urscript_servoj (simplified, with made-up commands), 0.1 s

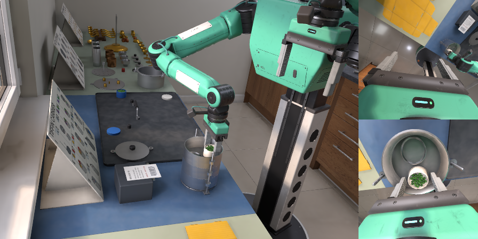R joints 65 19 -93 108 -116 87 109, 435 10 894, -1 0 -100, -32 -95 0, 67. L joints 112 59 -87 104 -73 107 -132, 532 332 1286, 0 -1 -100, 0 -100 1, 110. Torso joints 736. Base. Camera 1168 691 1504, -57 -68 -46, -80 60 10
right: servoj([1.1283, 0.3295, -1.6191, 1.8854, -2.0236, 1.5234, 1.9068])
right: rq_move(99)
left: servoj([1.9471, 1.0246, -1.5199, 1.8179, -1.2787, 1.8726, -2.2978])
left: rq_move(0)
set_torso([0.736])
set_base([0.000, 0.000, 0.0000])

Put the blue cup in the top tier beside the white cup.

right: servoj([1.1386, 0.3310, -1.6093, 1.8995, -2.0109, 1.5371, 1.9139])
set_base([0.000, 0.000, 0.0002])
